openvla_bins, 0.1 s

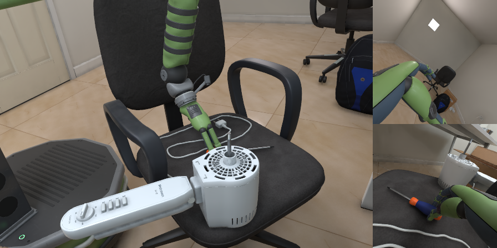R 75 72 906, 31 79 52, 25 46 -85, 25, tips 23 45 146, 24 87 145, 6 84 147. L -295 -662 1097, 98 21 0, -13 62 -77, 118, tips 15 27 141, 23 -110 144, 6 -110 144. Camera 987, -10 -85 -52

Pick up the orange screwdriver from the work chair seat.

127 123 125 128 128 128 21 128 128 128 128 128 128 128 128 128 128 128 128 128 128 128 255 128 128 128 128 128 128 128 128 128
